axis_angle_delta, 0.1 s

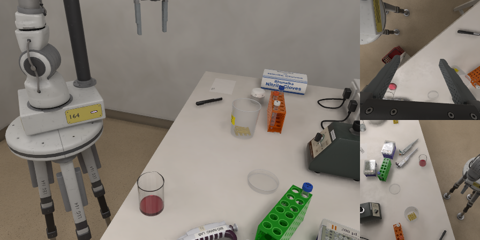R 97 362 1270, -1 1 -100, 1 100 1, 80. Camera 1012 -19 1514, -75 41 -52, 47 88 2

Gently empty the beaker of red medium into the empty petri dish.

position: 2.8 -1.9 -1.3; rotation: 0.45 0.55 -0.70 5.7
